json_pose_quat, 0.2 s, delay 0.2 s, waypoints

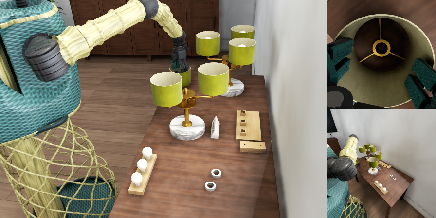R 859 204 89, 0 0 -100, 2 -100 0, 98. Base. Camera 0 -1370 937, 35 77 -53, 89 -46 -7
{"arm": {"position": [0.859, 0.204, 0.089], "rotation": [0.001, 1.000, 0.009, 0.002], "gripper": 0.098}, "base": [0.000, 0.000, 0.000]}

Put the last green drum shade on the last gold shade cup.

{"arm": {"position": [0.859, 0.203, 0.121], "rotation": [0.005, 1.000, 0.009, 0.000], "gripper": 0.099}, "base": [0.000, 0.000, 0.001]}
